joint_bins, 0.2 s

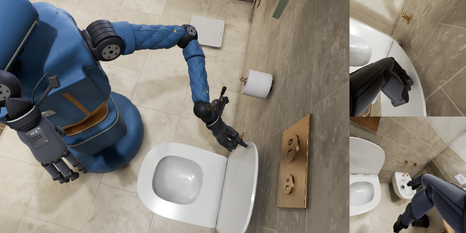R joints 136 9 -74 114 -91 107 -76, 431 28 590, 0 0 -100, 100 0 0, 96, tips 17 -13 122, 29 106 123, 6 107 125, -18 107 121. L joints 19 69 -20 107 11 -45 -110, 626 538 300, 94 32 8, -8 -2 100, 0, tips 23 -43 81, 23 -47 124, 6 -44 75, -13 -40 67. Torso joints 149. Camera 681 200 1168, -32 18 -93, 50 86 -1

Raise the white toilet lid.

128 128 128 128 128 128 128 255 128 128 128 128 128 128 128 128 128 128 128 128 141 125 122 114 136 134 117 0 128 128 128 128 128 128 128 128 128 128 128 128 128
